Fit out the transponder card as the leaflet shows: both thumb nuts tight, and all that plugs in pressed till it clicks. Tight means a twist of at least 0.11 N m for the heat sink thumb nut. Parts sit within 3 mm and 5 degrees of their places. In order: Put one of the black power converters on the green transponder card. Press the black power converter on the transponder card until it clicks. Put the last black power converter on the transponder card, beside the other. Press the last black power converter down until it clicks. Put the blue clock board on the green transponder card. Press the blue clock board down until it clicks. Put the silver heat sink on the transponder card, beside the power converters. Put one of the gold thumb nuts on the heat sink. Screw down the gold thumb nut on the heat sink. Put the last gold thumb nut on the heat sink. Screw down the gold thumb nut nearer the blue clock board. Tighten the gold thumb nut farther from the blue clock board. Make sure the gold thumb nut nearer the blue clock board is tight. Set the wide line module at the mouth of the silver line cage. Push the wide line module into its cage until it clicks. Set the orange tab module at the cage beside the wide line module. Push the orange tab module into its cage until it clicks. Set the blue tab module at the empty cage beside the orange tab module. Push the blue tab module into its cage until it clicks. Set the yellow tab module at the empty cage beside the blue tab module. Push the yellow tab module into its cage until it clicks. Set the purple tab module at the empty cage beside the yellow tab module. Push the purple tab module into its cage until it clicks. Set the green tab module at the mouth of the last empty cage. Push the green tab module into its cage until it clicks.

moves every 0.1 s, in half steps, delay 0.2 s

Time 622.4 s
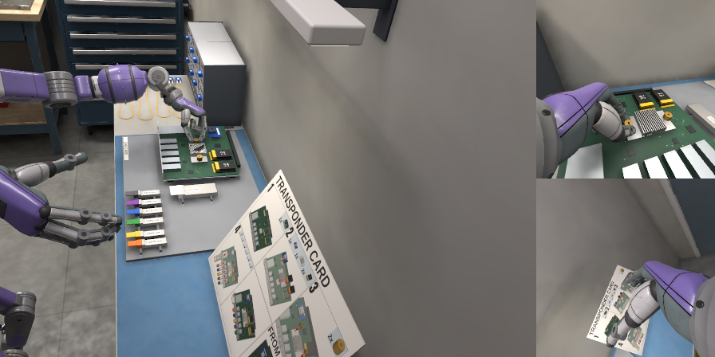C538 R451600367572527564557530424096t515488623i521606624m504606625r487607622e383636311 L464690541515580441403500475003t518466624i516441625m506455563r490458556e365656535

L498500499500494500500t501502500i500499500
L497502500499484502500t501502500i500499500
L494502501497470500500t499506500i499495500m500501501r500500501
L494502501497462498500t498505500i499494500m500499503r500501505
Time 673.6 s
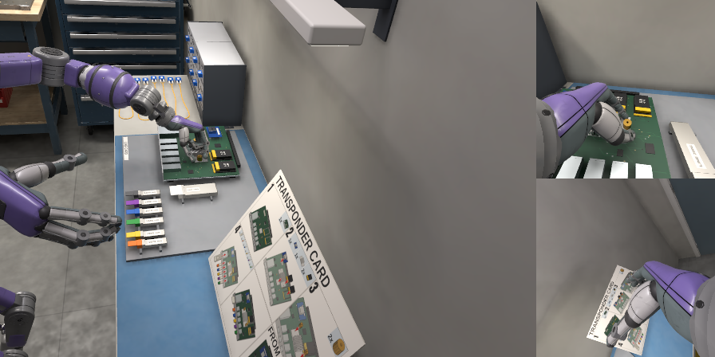C538 R451600366572527564557530424096t515488623i521606624m504606625r487607622e383636311 L470690518535580451419500442013t515473625i515433626m506457574r490460566e360642544

hold
hold
Lt500494500i500506500
L500498503500502500500
L500498503500504500500t500494500i501507500
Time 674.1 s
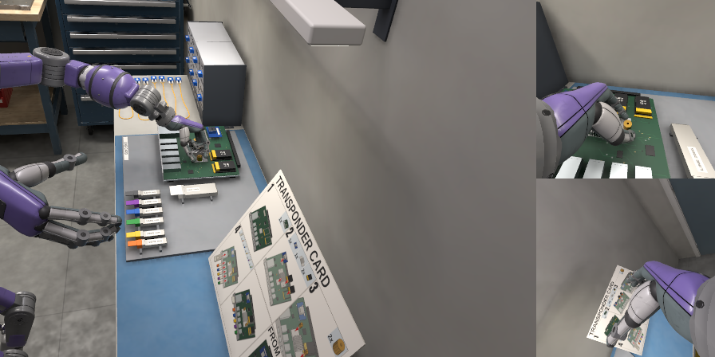C538 R451600366572527564557530424096t515488623i521606624m504606625r487607622e383636311 L470690518535580451419500441012t515472625i515434626m506456574r490460566e360642544

Lt500494498i501506498
L502500501500502500500t502481493i503518493m500500497r500500498
L502500501500506500500t503477491i504522491r500500497
L502500501500522500500t503470487i505527487m500500497
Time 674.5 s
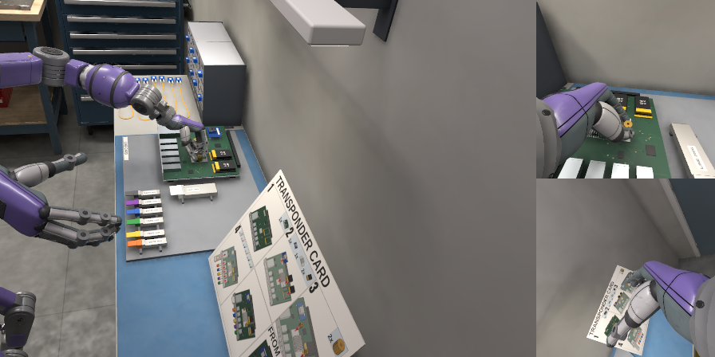C538 R451600366572527564557530424096t515488623i521606624m504606625r487607622e383636311 L470690518534580450418500443004t515467624i516441625m506456574r490460566e360642544

L502500504502538501500t506459477i508537476m500500497r500500497
L505500506502546501500t505460478m500500497r500500497
L507500505500550500500t505462480i506535479m500500497
L507500505498554499500t505464482i507532482m500500497r500499497
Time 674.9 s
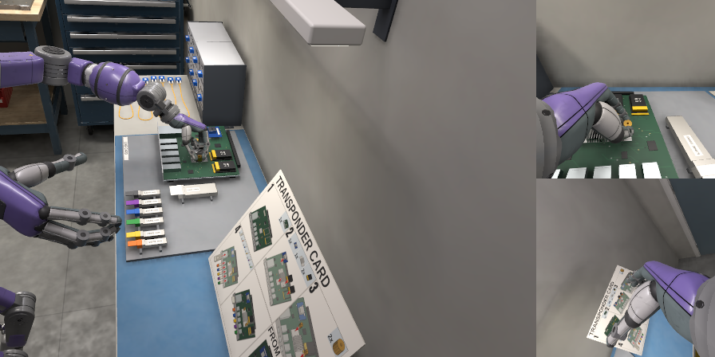C538 R451600366572527564557530424096t515488623i521606624m504606625r487607622e383636311 L470690518521581444407499464001t515466624i516443624m506456570r490460562e363641542

L507500505498554499500t503467485i506528486m500500497
L503498500498538499500t500473488i504523489m500500497r500499497
Lt497478491i503517493m500500497r500499497
L498498499500504500500t496483494i502513495m500500497
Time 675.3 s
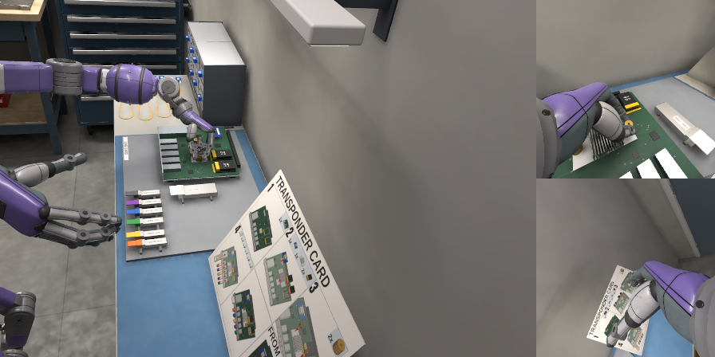C538 R451600366572527564557530424096t515488623i521606624m504606625r487607622e383636311 L471690519501580440400500498002t519467624i516444624m506456566r490459558e374645535

Lt496485495i501511496m500499498r500499498
Lt497486495i502512496m500499498r500499499
Lt498483494i503515495
Lt499482494i503516494
Lt499492498i501507498m500500501
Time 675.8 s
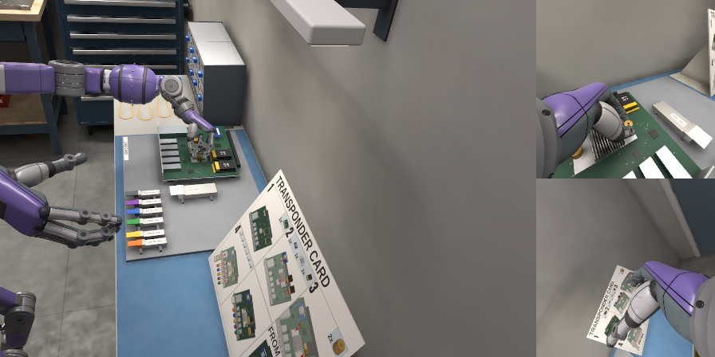C538 R451600366572527564557530424096t515488623i521606624m504606625r487607622e383636311 L470690519500580440400500500003t518466624i516442625m506455562r490457555e374645534

Lt500501500i499500500
Lt500501500i500499500
Lt500502500i500498500
L500500500t500502500i500498500
Lt500505500i500496500r500501501
Lt498504500i499495500m500500503r500502505
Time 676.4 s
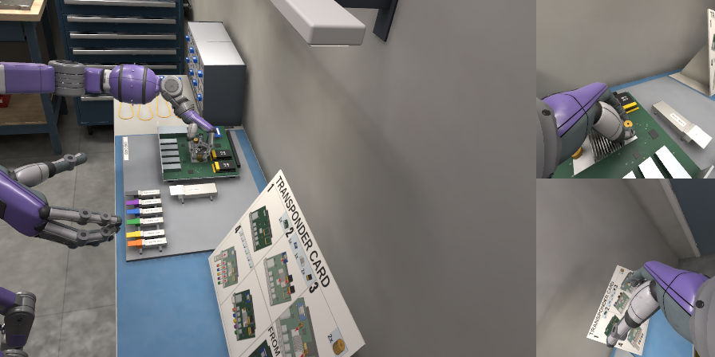C538 R451600366572527564557530424096t515488623i521606624m504606625r487607622e383636311 L470690518500580440400500500007t518469625i516439625m506455564r490457555e374645534

Lm500501506r500501505
Lm500501504r500501505
Lt499500500i500499500m500501506r500501506
Lm500501505
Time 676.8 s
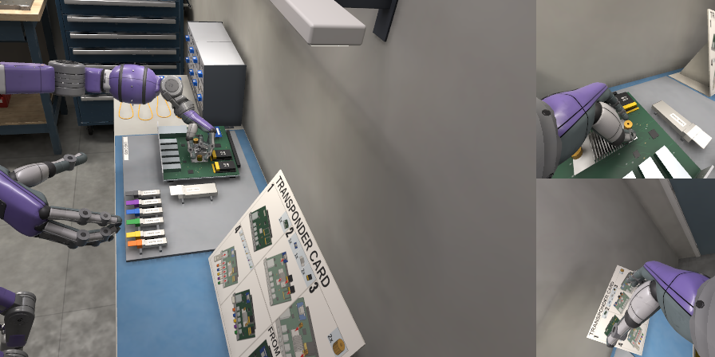C538 R451600366572527564557530424096t515488623i521606624m504606625r487607622e383636311 L470690518500580440400500500013t516473625i515434625m507456568r490459561e374645534

Lm500500505
hold
L500498500r500500501
L500494500
L500490500
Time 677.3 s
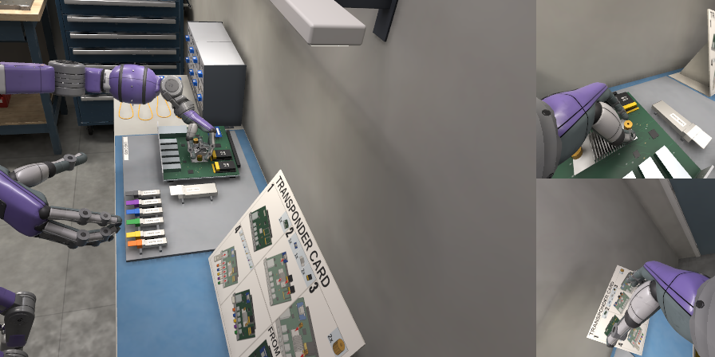C538 R451600366572527564557530424096t515488623i521606624m504606625r487607622e383636311 L470690518500580440400500500013t516473625i515434625m507456574r490460565e374645534

L500484500
L500480500
L499478502
L499476502
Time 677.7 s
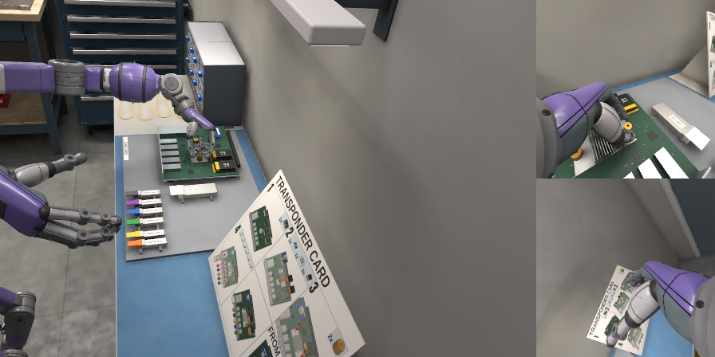C538 R451600366572527564557530424096t515488623i521606624m504606625r487607622e383636311 L471687518500580440400500500013t516473625i515434625m507456574r490460566e374644535

L500484500
hold
hold
hold
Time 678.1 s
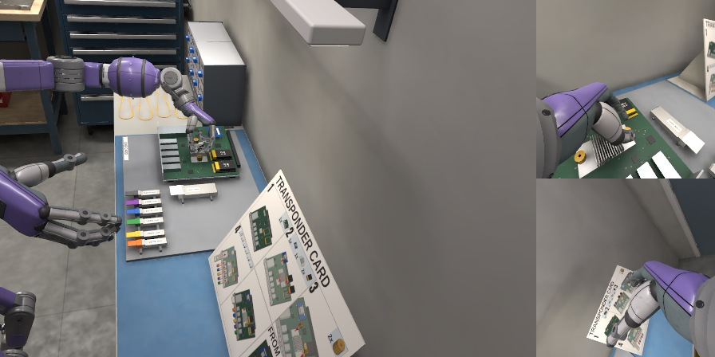C538 R451600366572527564557530424096t515488623i521606624m504606625r487607622e383636311 L470684519500580440400500500013t516473625i515434625m507456574r490460566e374642536

hold
L498494506500492500500
L495490511498484499500
L489490522498474499500
L486494530496466499500e452486532
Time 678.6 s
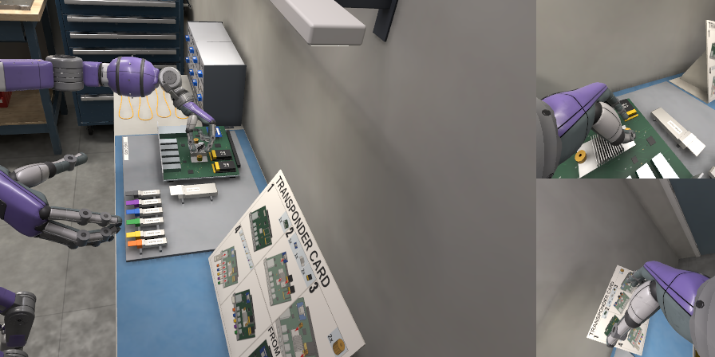C538 R451600366572527564557530424096t515488623i521606624m504606625r487607622e383636311 L470682520504580440400500494013t516473625i515434625m507456574r490460566e371642538

L486494534496462499500
L486498534496462499500
L486502534496462499500
L487502535497462498500
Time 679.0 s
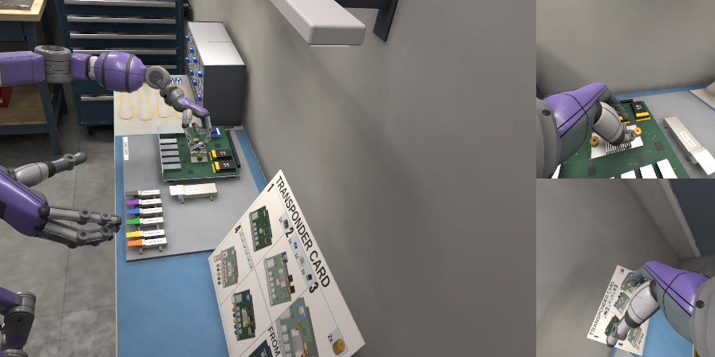C538 R451600366572527564557530424096t515488623i521606624m504606625r487607622e383637311 L468681527520578441405500467013t516473625i515434625m507456574r490460566e361639544

L487502535497464498500
L487504532497464498500
L489504526497468498500
L490506525498470499500
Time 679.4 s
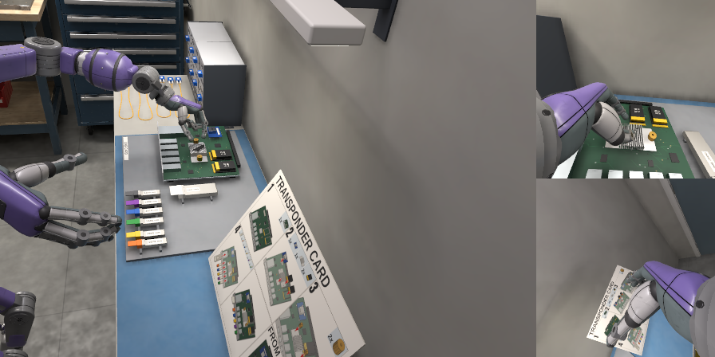C538 R451600366572527564557530424096t515488623i521606624m504606625r487607622e383637311 L466682534537576447418500443013t516473625i515434625m507456574r490460566e353636548

L492508521498474499500
L493510517497476498500
L494516513498480499500
L497520508500486500500
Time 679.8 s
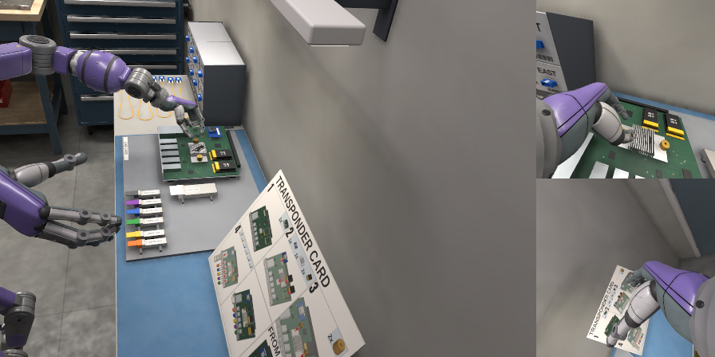C538 R451600366572527564557530424096t515488623i521606624m504606625r487607622e383637311 L464684539548575454431500428013t516473625i515434625m507456574r490460566e350637549

L500524503
L500526500
L500522500e503502500
L500512500
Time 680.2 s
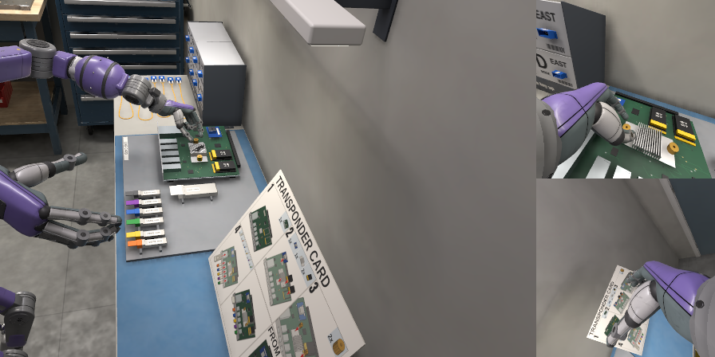C538 R451600366572527564557530424096t515488623i521606624m504606625r487607622e383636311 L464688540551575457436500423013t516473625i515434625m507456574r490460566e349640548

L500506500
L500502500
hold
hold
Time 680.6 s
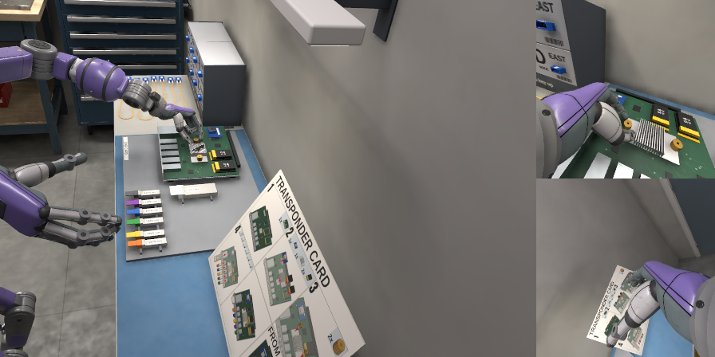C538 R451600366572527564557530424096t515488623i521606624m504606625r487607622e383636311 L464690540551575457436500423013t515473625i515434625m507456574r490460566e350640548

hold
Lt500495500i500505500
L500500500498502499500
L499500502498504499500t499495500i500505500
Lt500496499i501504499
L502500501500502500500t502480493i504520493m500500498r500500498
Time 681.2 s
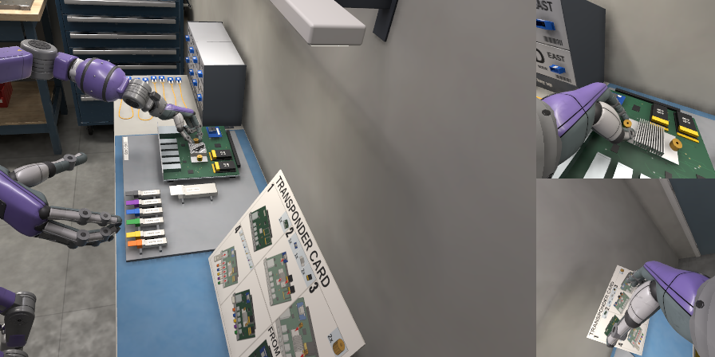C538 R451600366572527564557530424096t515488623i521606624m504606625r487607622e383636311 L464690540551574456434500424006t515468625i515438626m507456574r490460566e350639548

L502500501502506501500t504464482i507535481m500500497r500500497
L500500500502516501500t507455473i509542472m500500497
L500500503500528500500t506459476i507538475m500500497r500500497
L503500507500532500500t506459476i508540474m500500497r500500497
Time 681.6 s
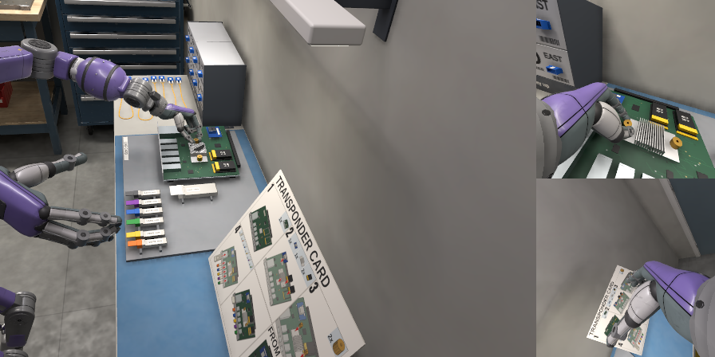C538 R451600366572527564557530424096t515488623i521606624m504606625r487607622e383636311 L464690540547575454430500429001t515464623i517441625m507456571r490460563e351638548

L503498507500532500500m500500497e513514492
L504498505500534500500t504464481i507534480m500500497r500499497
L505500506500540500500t504469485i506530484m500500497
L504500505500542500500t502473488i504525488m500500497r500499497
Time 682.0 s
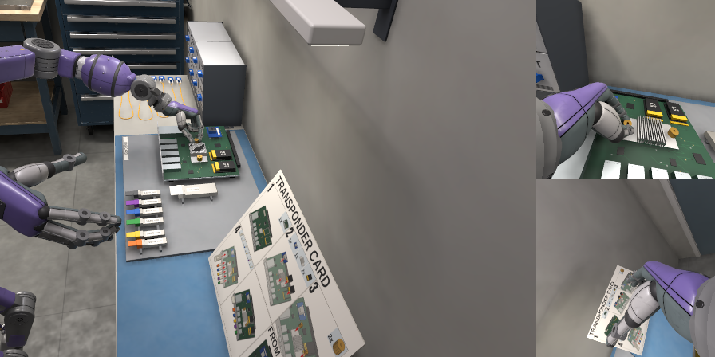C538 R451600366572526564557530424096t515488623i521606624m504606625r487607622e383636311 L464690541534575443415500448001t516465624i516442624m507456568r490459560e354640547

L505498503498542499500t500477491i504520492m500500497r500499497
L504498501498536499500t499479492i503518493m500500497
Lt498481493i500517493m500499498r500499498
L499498504501504498500t500483494i496513494r500499499
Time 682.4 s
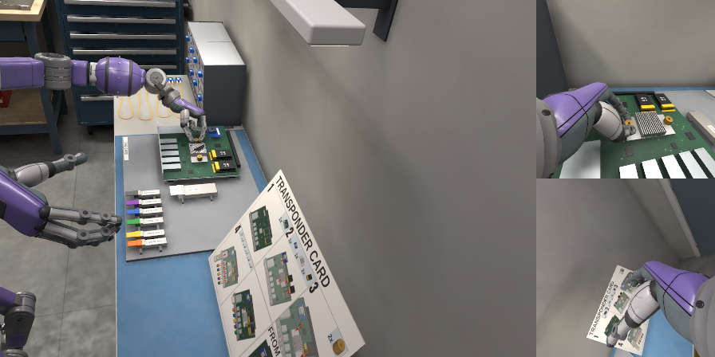C538 R451600366572527564557530424096t515488623i521606624m504606625r487607622e383636311 L465690540516574435403500475000t517465624i522444625m507456564r490458556e365645540

Lt501484494i499512495
Lt503481493i501515494
Lt504478491i503517492
Lt504476490i503519491
Lt502487496i501511496
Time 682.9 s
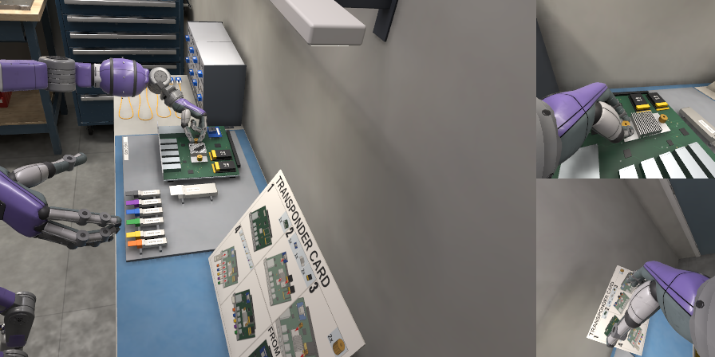C538 R451600366572527564557530424096t515488623i521606624m504606625r487607622e383636311 L465690540515574434403501478001t515465624i517443624m507455563r490457555e366645540

Lt500499500i500501500
Lt500501500i500499500
Lt500501500i500498500
Lt499502499i499498499
L498500503502500501500i499498500
Lt499505500i499496500m500501504r500501503
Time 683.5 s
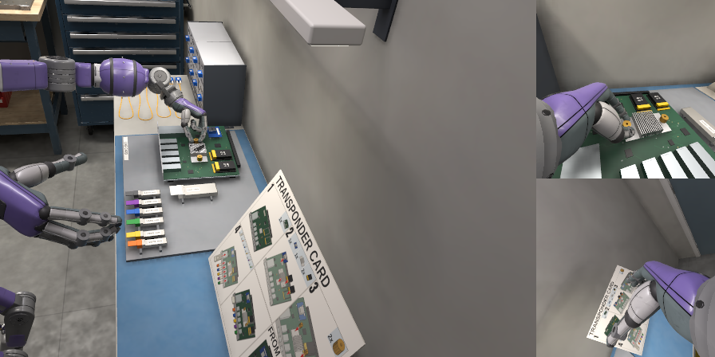C538 R451600366572527564557530424096t515488623i521606624m504606625r487607622e383636311 L465690540516574435403501477005t516468624i517440625m507455563r490457555e366645540

Li499494500m500503504r500503506
Lm500500505r500503507
Li499498500m500500503r500501506
Lm500500502r500500505
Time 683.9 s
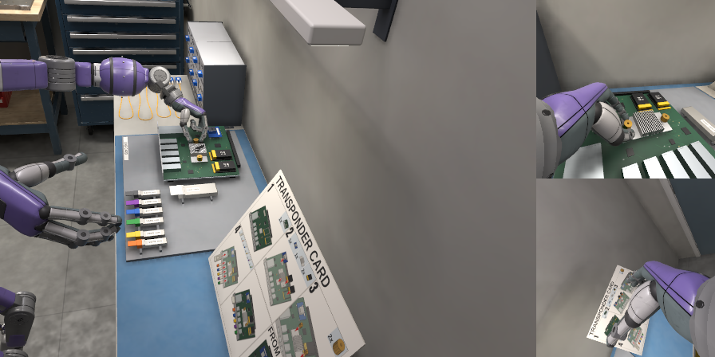C538 R451600366572527564557530424096t515488623i521606624m504606625r487607622e383636311 L464690541515575435403500477011t515472624i516435625m507457566r490459560e366645540

Lm499500502
Lm499500502
Lm500500502
L500498500m500500502
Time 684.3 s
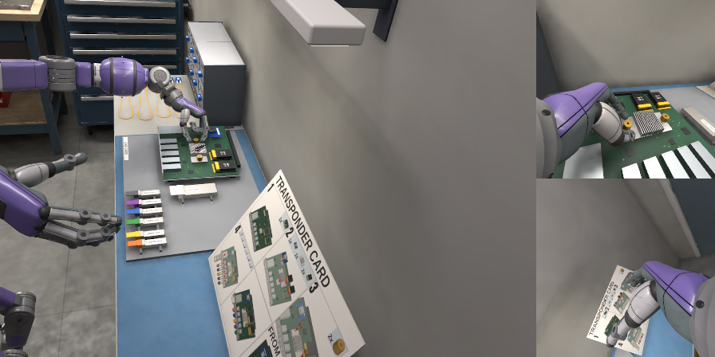C538 R451600366572527564557530424096t515488623i521606624m504606625r487607622e383636311 L464690541515575435403500477013t515473624i515433625m506457570r490460566e366645540

L500492500m500500502
L500486500m500500502
L500480500m500500502
L500478500m500500502
L500478500
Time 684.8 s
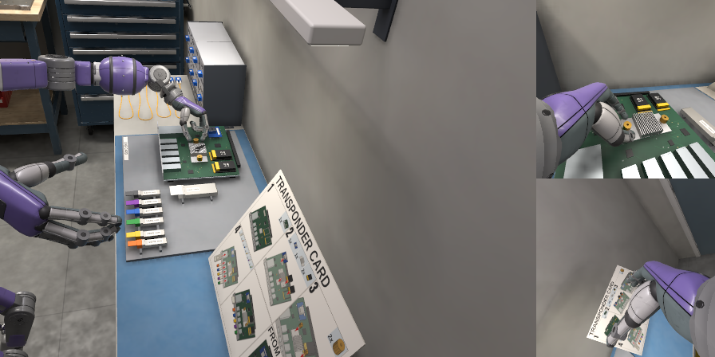C538 R451600366572527564557530424096t515488623i521606624m504606625r487607622e383636311 L464688541515575435403500477013t515473624i515433625m506457572r490460566e365644541

L500482500
Lm500499501
hold
hold
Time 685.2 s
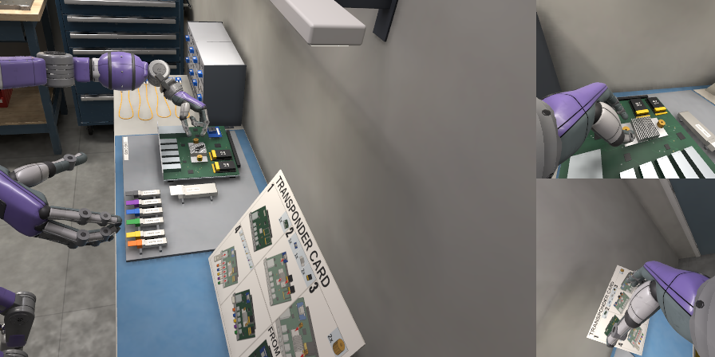C538 R451600366572527564557530424096t515488623i521606624m504606625r487607622e383636311 L464684541515575435403500477013t515473624i515433625m506457573r490460566e364642541

hold
hold
L504488491509510501500t500506500i500494500
L506476477519522504500t500512500i500488500
L510474455534536504500t501512500i500488500
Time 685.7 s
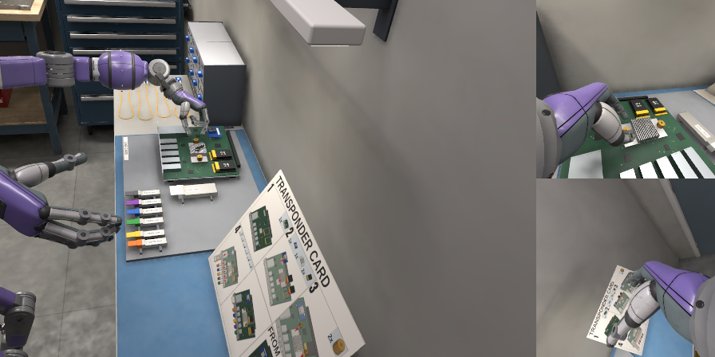C538 R451600367572527564557530424096t515488623i521606624m504606625r487607622e383637311 L464683540513576437402501480015t514474624i515432625m507456574r490460566e365641541

L512478435543544501500
L514484424547550499500
L511492422548552495500t500501500
L511496419547552489500
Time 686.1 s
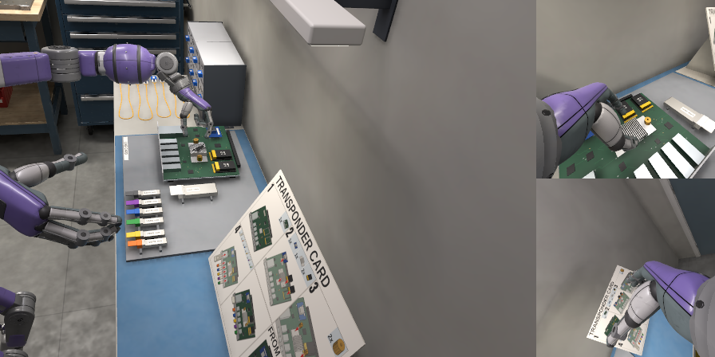C538 R451600366572527564557530424096t515488623i521606624m504606625r487607622e383636311 L466679529496592461401501512032t515486624i515421625m506456574r490460566e372636538

L510498421545550485500
L508500420546552481500e513486492
L507500424541550477500
L505502420539552473500
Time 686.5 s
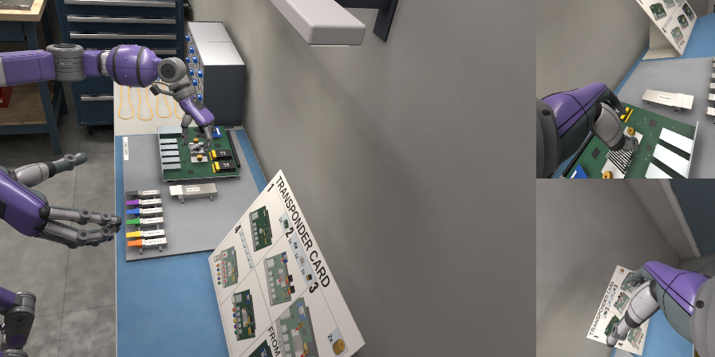C538 R451600366572527564557530424096t515488623i521606624m504606625r487607622e383636311 L468679513498600496413500548033t515486624i515421625m506456574r490460566e376633536

L504504422536550469500
L503510426532550466500
L503514431528550464500
L502522442523544465500
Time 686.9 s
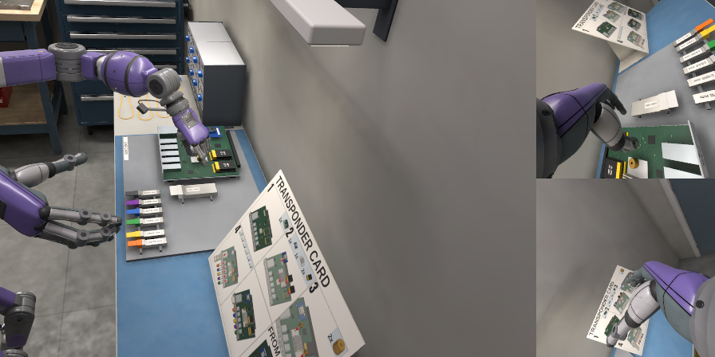C538 R451600366572527564557530424096t515488623i521606624m504606625r487607622e383636311 L470680497525595520438500578033t515486624i515421625m506456574r490460566e377634535

L499530453516540467500e490520503
L498532472511532474500
L499530484508524479500
L499524492506518485500
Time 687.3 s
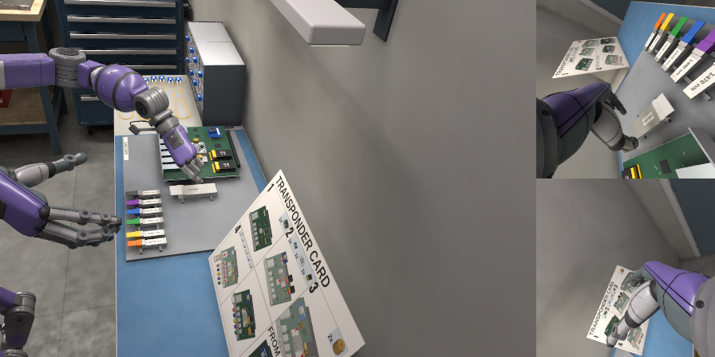C538 R451600366572527564557530424096t515488623i521606624m504606625r487607622e383636311 L471685487553582521464500593033t515486624i515421625m506456574r490460566e375638536

L500518497503512490500
hold
hold
L500500500500500500500
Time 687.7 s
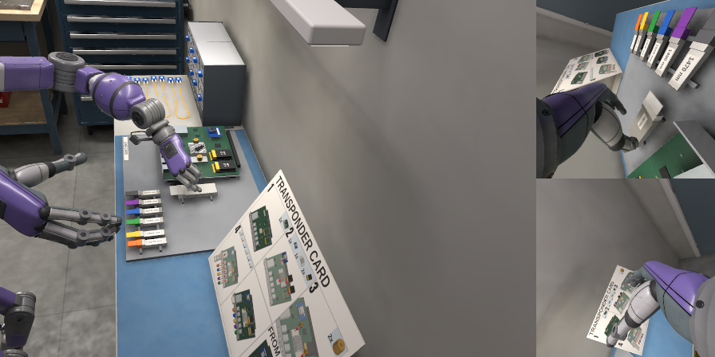C538 R451600366572527564557530424096t515488623i521606624m504606625r487607622e383637311 L471689485562577517473500596033t515486624i515421625m506456574r490460566e373641536

hold
L499500502
hold
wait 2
L500510500
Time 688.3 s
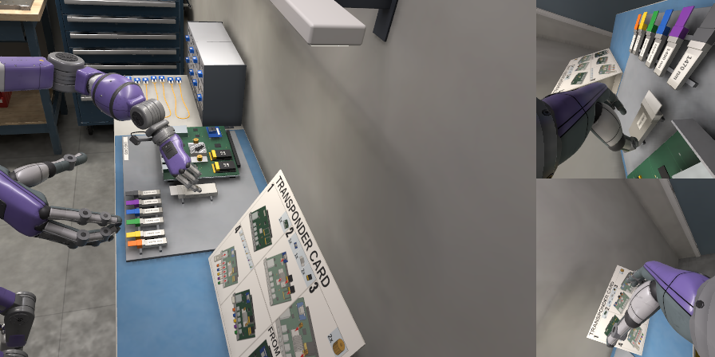C538 R451600366572527564557530424096t515488623i521606624m504606625r487607622e383636311 L471689485562577517473500596033t515486624i515421625m506456574r490460566e373641536

L500522500
L498528499
L498526499
L500522500
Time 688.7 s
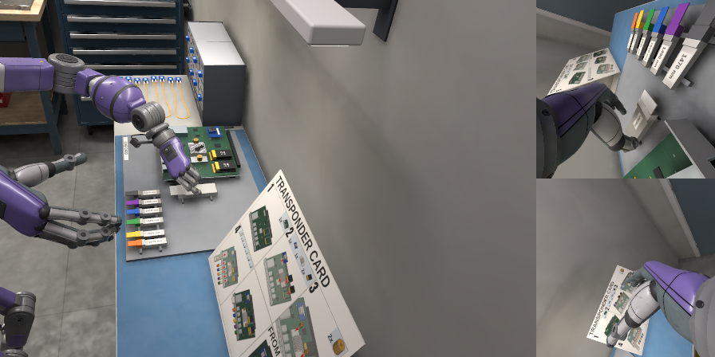C538 R451600366572527564557530424096t515488623i521606624m504606625r487607622e383636311 L471692485562577517473500596033t515486624i515421625m506456574r490460566e373643536

L500518500
L500512500
L500508500
hold
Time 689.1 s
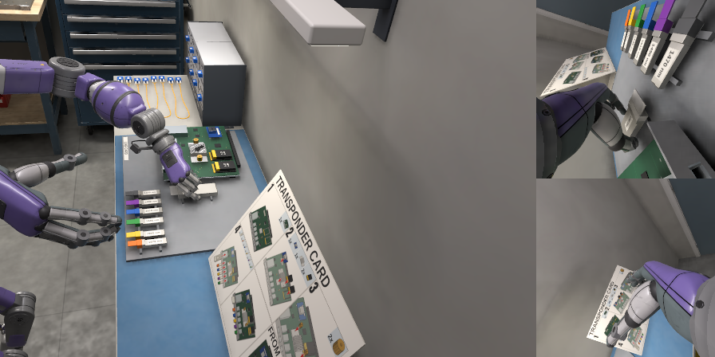C538 R451600366572527564557530424096t515488623i521606624m504606625r487607622e383636311 L471696485562577517473500596033t515486624i515421625m506456574r490460566e373645535

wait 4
Lt500495500i500505500
hold
Lt500495500
Lt500496500i500504500
